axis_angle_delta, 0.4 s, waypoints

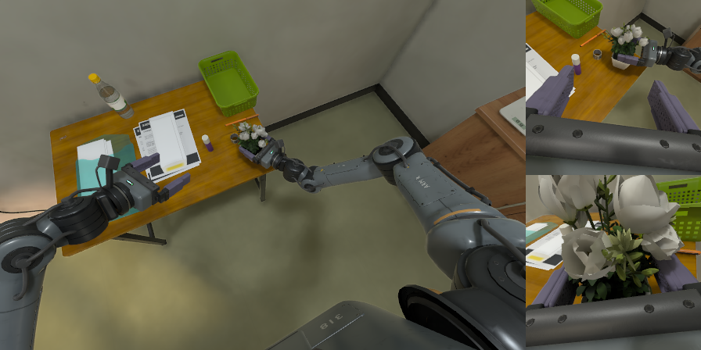R 610 -176 844, 91 40 -10, 40 -92 0, 87. L 508 90 1069, 42 -73 -53, -87 -50 0, 94. Base. Camera 210 -26 1571, 32 -17 -93, -46 -89 0

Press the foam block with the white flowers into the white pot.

right position: -0.2 0.0 -1.9; rotation: -0.65 0.76 -0.03 0.6; gripper: 7.7
left position: 0.0 0.0 0.0
base: 0.0 0.0 0.0
